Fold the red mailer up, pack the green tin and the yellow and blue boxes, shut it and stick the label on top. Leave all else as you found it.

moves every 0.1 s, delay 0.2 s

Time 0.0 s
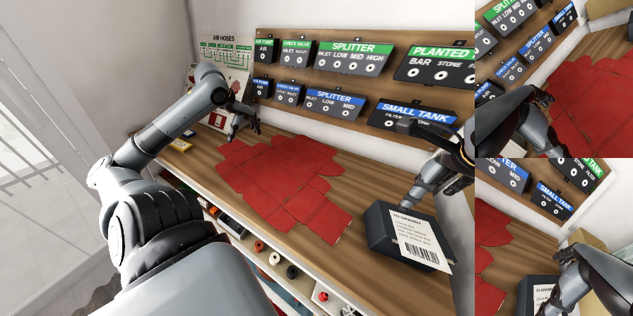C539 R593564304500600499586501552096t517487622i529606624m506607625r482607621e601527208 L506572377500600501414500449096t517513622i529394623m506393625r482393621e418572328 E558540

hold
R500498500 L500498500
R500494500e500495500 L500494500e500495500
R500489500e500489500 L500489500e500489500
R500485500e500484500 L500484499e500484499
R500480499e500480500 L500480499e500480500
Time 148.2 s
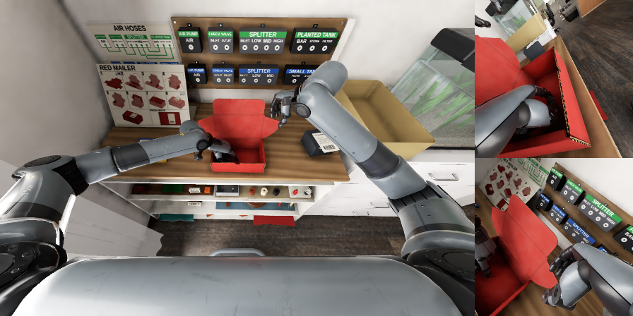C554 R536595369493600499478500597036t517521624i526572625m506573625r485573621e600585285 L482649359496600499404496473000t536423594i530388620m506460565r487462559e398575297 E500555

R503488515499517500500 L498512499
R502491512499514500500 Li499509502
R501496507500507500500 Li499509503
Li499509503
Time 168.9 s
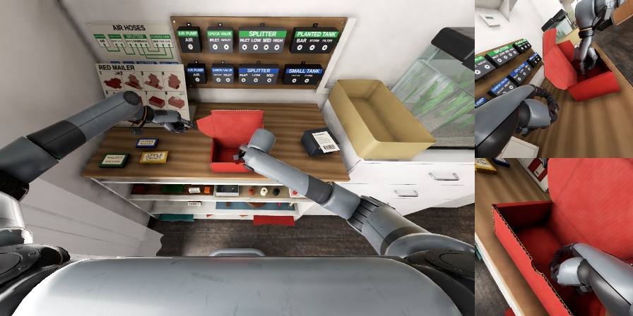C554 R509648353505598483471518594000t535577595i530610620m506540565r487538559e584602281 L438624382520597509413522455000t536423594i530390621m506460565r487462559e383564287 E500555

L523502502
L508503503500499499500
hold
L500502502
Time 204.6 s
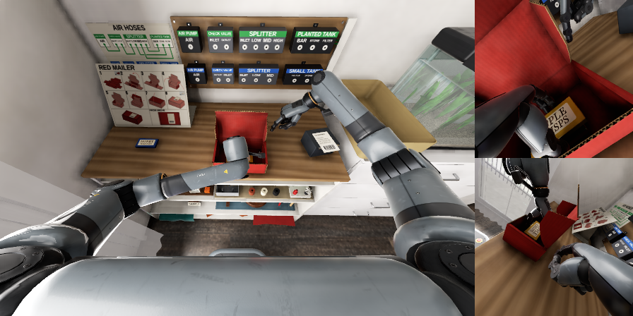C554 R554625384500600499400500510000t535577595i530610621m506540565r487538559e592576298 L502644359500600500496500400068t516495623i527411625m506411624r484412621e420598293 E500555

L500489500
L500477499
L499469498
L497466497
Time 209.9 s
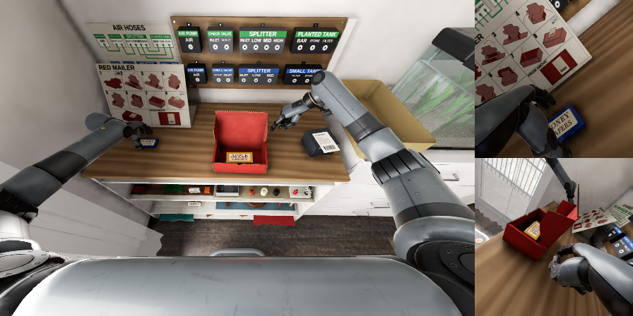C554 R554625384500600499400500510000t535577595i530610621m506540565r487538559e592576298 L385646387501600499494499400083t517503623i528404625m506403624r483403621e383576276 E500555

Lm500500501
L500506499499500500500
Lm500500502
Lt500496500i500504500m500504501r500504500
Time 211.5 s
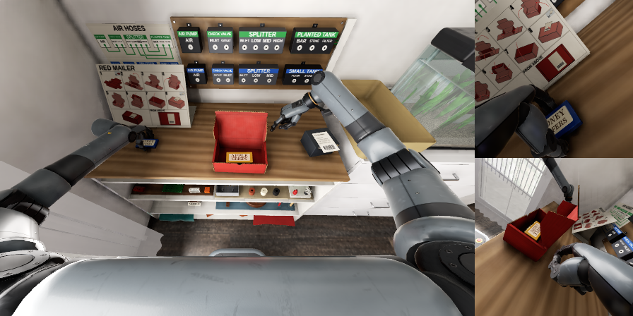C554 R554625384500600499400500510000t535577595i530610621m506540565r487538559e592576299 L385649388500600501493501400064t516492623i527417625m506406624r485421621e383578277 E500555

Lt501499500i500505500r500499500
hold
Li500505500r500499500
hold
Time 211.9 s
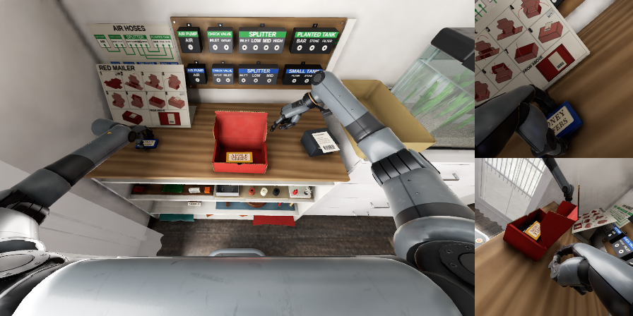C554 R554625384500600499400500510000t535577595i530610621m506540565r487538559e592576299 L385649388500600501493501400061t516490623i527419625m506406624r485422621e383577277 E500555

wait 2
Li500505500
hold
Lt501495501i500502500m500501501r500497500
Lt501490500i500504499m500503500
Lt501485499i499507499m500504500
L499505498t501485499m500506500r500501500
L499495499i499507500
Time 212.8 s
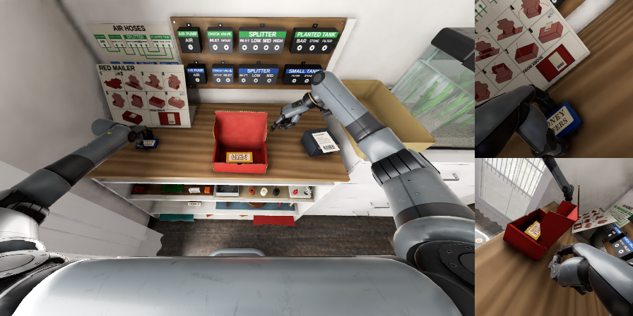C554 R554625384500600499400500510000t535577595i530610621m506540565r487538559e592576299 L385649388500600501493501400060t516490623i527421624m506406624r484420621e383577277 E500555

L499481499t501487499i499509499m500505500e492487497
L500465500i499512499r500502500
L500459499
L501472500
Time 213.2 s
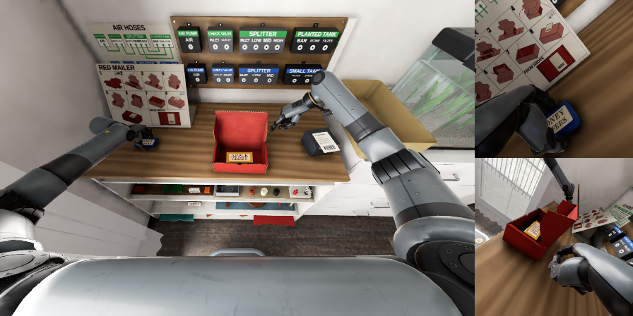C554 R554625383500600499400500510000t535577595i530610621m506540565r487538559e592576298 L385644386500600500493500400054t516486623i527419625m506412624r484420621e381573275 E500555

hold
L499500501
Lt502487499
L503499498
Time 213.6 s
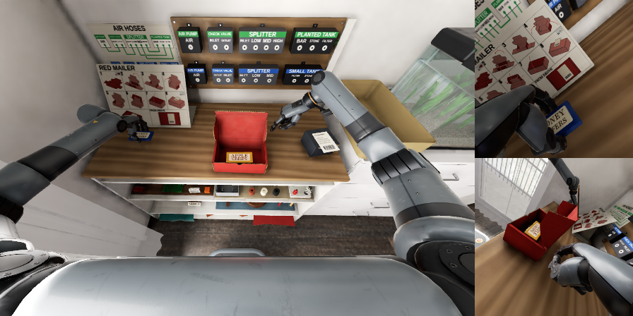C554 R554625384500600499400500510000t535577595i530610621m506540565r487538559e592576298 L385634387500600500494500400054t516486623i527420625m506413624r484420621e379570275 E500555

L519496489
L535494480
L542494476
L544494476
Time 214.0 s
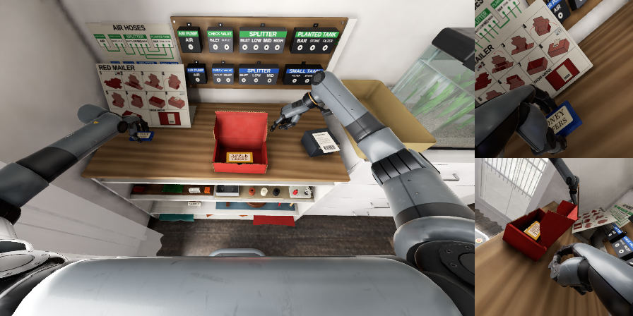C554 R554625384500600499400500510000t535577595i530610621m506540565r487538559e592576298 L391633384500600500493500400054t516486624i527420625m506413624r484420621e377569271 E500555

L543495477
L543495477
L543494476
L543494476e499503494
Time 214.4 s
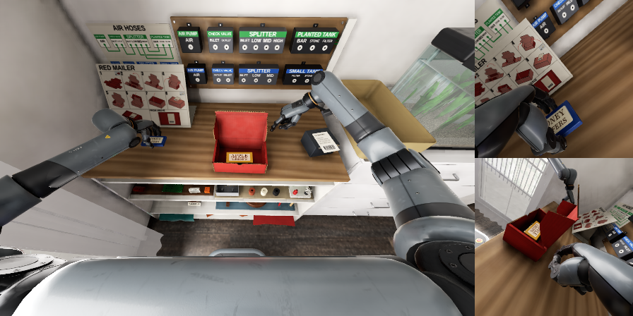C554 R554625384500600499400500510000t535577595i530610621m506540565r487538559e592576298 L410631373500600500494500400054t516486624i527420625m506413624r484420621e375570265 E500555

L543494477e501505498
L543494477e503509500
L544494477e505511502
L543494477e507513504
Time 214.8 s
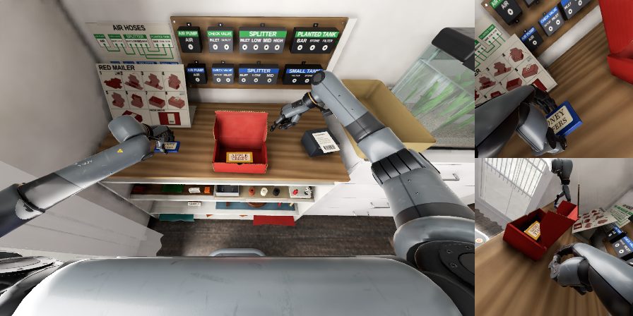C554 R554625384500600499400500510000t535577595i530610621m506540565r487538559e592576298 L431627361500600500494500400054t516486624i527420625m506413624r484420621e376572263 E500555

L543494476t503487499e509515507
L543494477e511517509
L544495479e514519513
L545496482e518521517
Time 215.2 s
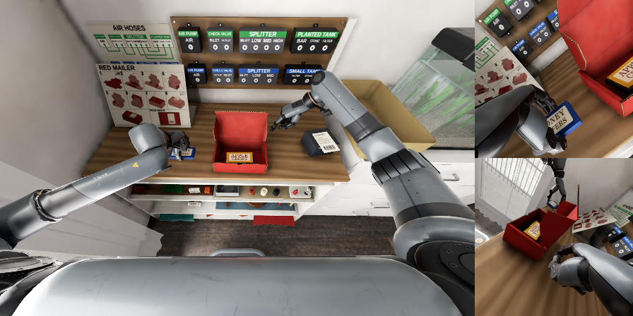C554 R554625384500600499400500510000t535577595i530610621m506540565r487538559e592576298 L448625351500600500494500400054t516486624i527420625m506413624r484420621e380579266 E500555

L546497489e524522524
L547498496500500500500e530521528
L548499500e535520531
L549499503e538517531
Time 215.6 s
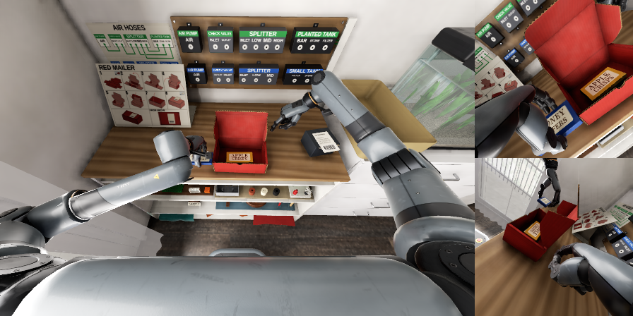C554 R554625384500600499400500510000t535577595i530610621m506540565r487538559e592576298 L467623345500600500494500400054t517486624i527420625m506413624r484420621e390588275 E500555

L549500504e539514529
L546500505e538509526
L536501510e532505522
L526502516e526501518
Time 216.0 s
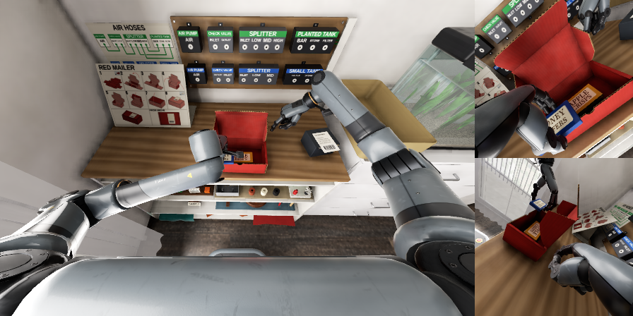C554 R554625384500600499400500510000t535577595i530610621m506540565r487538559e592576298 L489624346500600500494500400054t517486624i527420625m506413624r484420621e407595288 E500555

L519506524e521498515
L514510528
L509516521
L505522511
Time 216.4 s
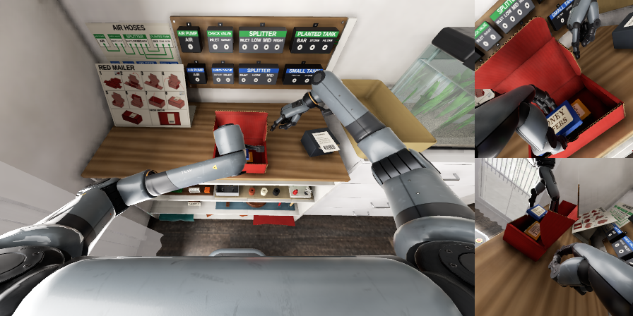C554 R554625384500600499400500510000t535577595i530610621m506540565r487538559e592576298 L501626356500600499494499400054t517486624i527420625m506413624r484420621e417594295 E500555

L501525504
L499524501
L499521500
L500516500
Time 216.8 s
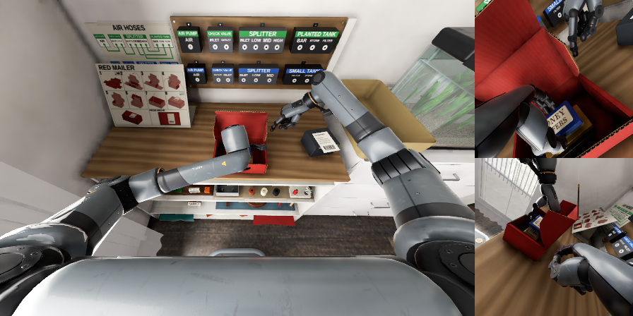C554 R554625384500600499400500510000t535577595i530610621m506540565r487538559e592576298 L502635359500600499494499400054t517486624i527420625m506413624r484420621e419597294 E500555

L500509499
hold
hold
hold
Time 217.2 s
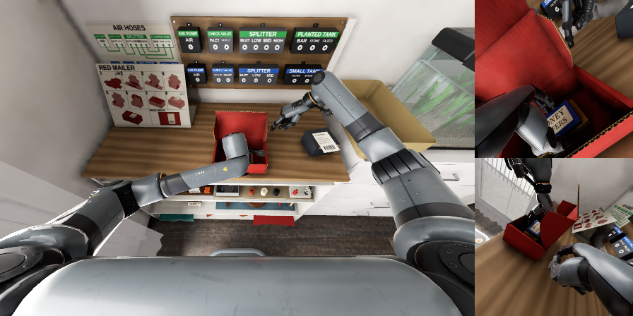C554 R554625384500600499400500510000t535577595i530610621m506540565r487538559e592576299 L502640359501600500494500400054t517486624i527420625m506413624r484420621e419598293 E500555

L500500500t501487498r500502500
hold
hold
hold
L500500500
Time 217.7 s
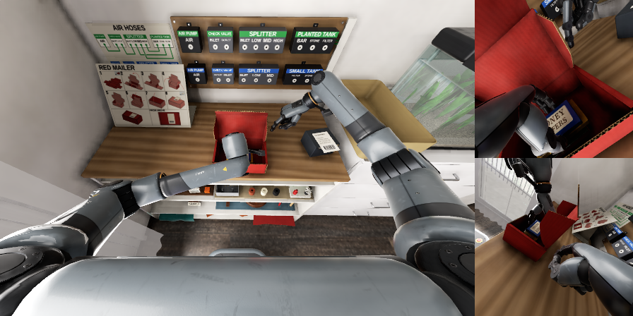C554 R554625384500600499400500510000t535577595i530610621m506540565r487538559e592576298 L502640359501600500494500400054t517486623i527420625m506413624r485421621e420598293 E500555

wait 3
Lt501491499i499508499r500501500
Lt500497500i500502500
Lt500501500i500499500m500499500r500499500
Lt500501500i500499500m500498500r500498500
Lt500502500i500498500m500497500r500497500
Lt500502500i500498500m500497500r500497500
Lt500507500i501494500m500496500r499493500
Lt500505500m500498500
Lm500501500
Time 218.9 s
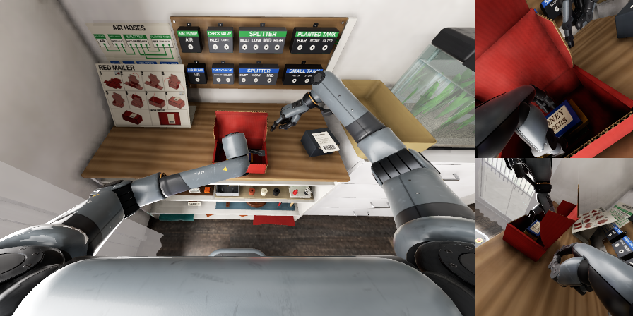C554 R554625384500600499400500510000t535577595i530610621m506540565r487538559e592576298 L502640359500600500494500400062t516491624i527416625m506409624r484416621e420598293 E500555

Lm500503500
L500497500m500503500
L500487499501499500500
L499476499
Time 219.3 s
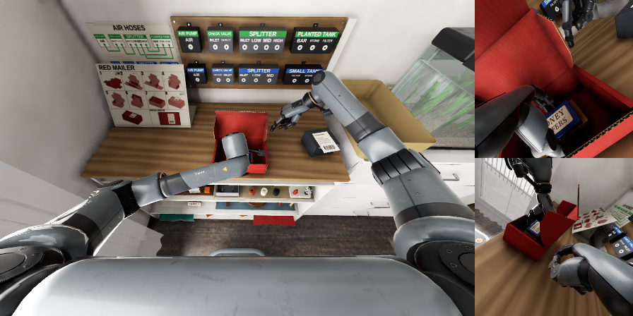C554 R554625384500600499400500510000t535577595i530610621m506540565r487538559e592576298 L502640359501600500494500400066t516494623i527412625m506411624r484412621e420598293 E500555

L499470497501500500500
L498469492
L497469484501500501500
L497468479502500501500e494496501
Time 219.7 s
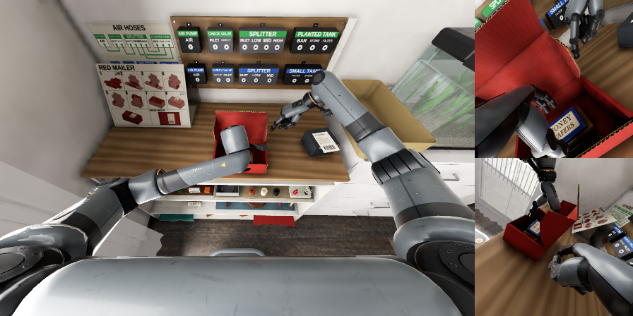C554 R554625384500600499400500510000t535577595i530610621m506540565r487538559e592576298 L502628357501600501494501400066t516494623i527412625m506411624r484412621e419596294 E500555

L498467483e496494504
L499466490501500500500e500493507
L500461496501500500500e504491511
L500457499501500500500e507489514
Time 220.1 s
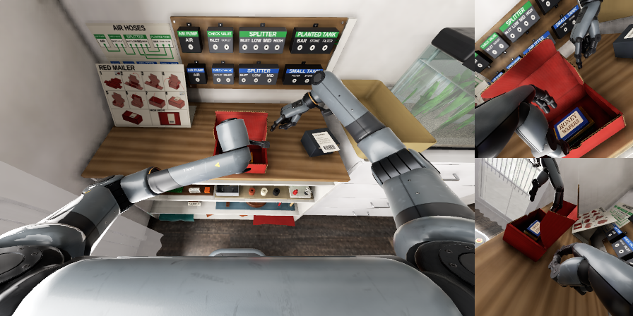C554 R554625384500600499400500510000t535577595i530610621m506540565r487538559e592576298 L501613351501600504495504400066t516494623i527412625m506411624r484412621e417594295 E500555

L500455501501500500500e509487515
L500459501501500500500e509487514
L501476500
hold
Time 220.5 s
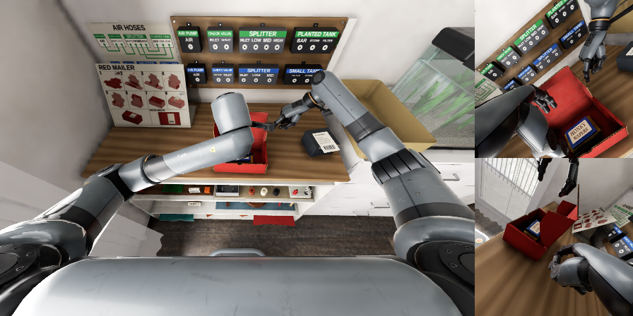C554 R554625384500600499400500510000t535577595i530610621m506540565r487538559e592576298 L500594351501600506495506400066t516494623i527412625m506411624r484412621e420589301 E500555

hold
hold
hold
L500488518t501496500i500504500m500503500r500503500
L501476536499500500500t501495500i500505500m500505500r500505500
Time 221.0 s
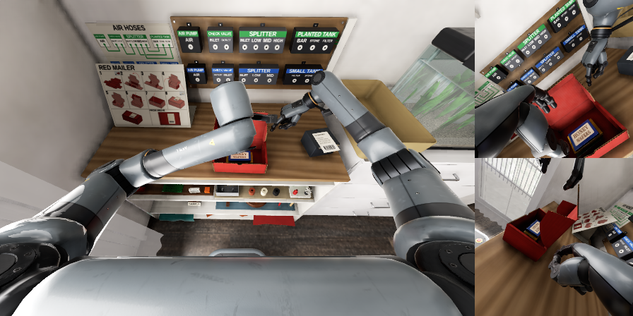C554 R554625384500600499400500510000t535577595i530610621m506540565r487538559e592576298 L501593351501600506495506400066t516494623i527412625m506411624r484412621e421588302 E500555

L502474541t500495500i500505500m500505500
L503479539499500500500t500496500i500502500m500501500r500503500
L502489540499500500500t500488499i500507500m500503500r500502500
L501498540499500500500t501480498i499510499m500505500
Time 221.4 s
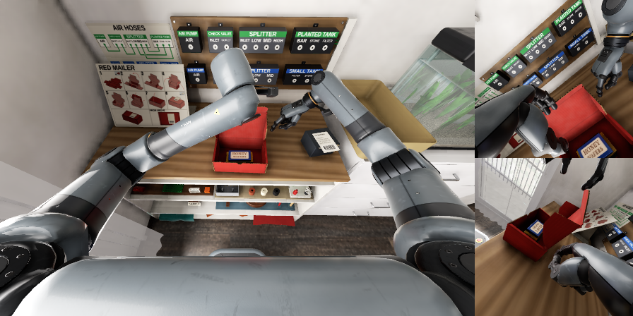C554 R554625384500600499400500510000t535577595i530610621m506540565r487538559e592576298 L502582369500600504495504400055t517488623i527418625m506416624r484417621e427580309 E500555

L500508529499500500500t500502500i500499500m500501500
L500515517498500500500
L500519505496500500500e500502499
L500518496494500500500i500498500
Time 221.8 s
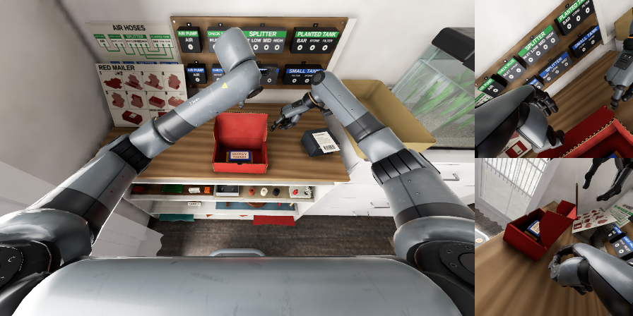C554 R554625384500600499400500510000t535577595i530610621m506540565r487538559e592576298 L502585380500600501494501400048t517483623i527420625m506419624r484418621e431576312 E500555

L499517486491500500500
L499516478489500500500
L499516476489500501500t500501500
R497501500 L499517476490500501500
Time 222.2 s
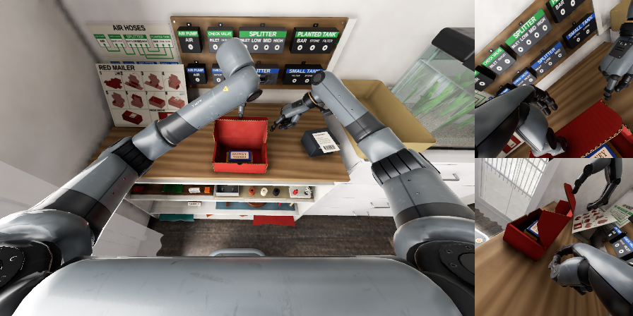C554 R554625384500600499400500510000t535577595i530610621m506540565r487538559e592576298 L502593374500599488494488401053t517488623i527418625m506418624r484418621e431579310 E500555

R482508503500498500500 L499520478492500500500t500502500
R465515506500497500500 L499523481494500500500
R460516505500497500500 L499524483499500500500
R463515502500496500500 L498523484505500500500t500501501
